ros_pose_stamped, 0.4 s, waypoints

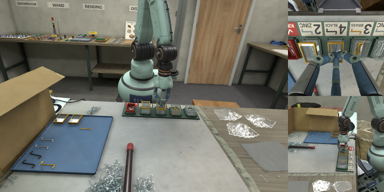R 248 108 66, 0 0 -100, 51 86 0, 0, tips 0 -5 147, 7 5 147, -8 5 147. Base. Camera 1017 14 488, -89 1 -45, -1 100 4
pose: {position: {x: 0.2480, y: 0.1084, z: 0.0658}, orientation: {x: -0.262, y: -0.965, z: 0.001, w: 0.000}}
gripper: {position: 0.0000}
thumb: {thumb_x: 0.0000, thumb_y: -0.0050, thumb_z: 0.1468}
index: {index_x: 0.0074, index_y: 0.0046, index_z: 0.1468}
middle: {middle_x: -0.0076, middle_y: 0.0046, middle_z: 0.1468}
base: {forward: 0.0000, left: 0.0000, turn_left: 0.000}

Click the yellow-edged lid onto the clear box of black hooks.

pose: {position: {x: 0.2476, y: 0.1082, z: 0.0540}, orientation: {x: -0.262, y: -0.965, z: 0.003, w: 0.001}}
gripper: {position: 0.0595}
thumb: {thumb_x: 0.0000, thumb_y: 0.0324, thumb_z: 0.1134}
index: {index_x: -0.0348, index_y: -0.0203, index_z: 0.0973}
middle: {middle_x: 0.0353, middle_y: -0.0204, middle_z: 0.0961}
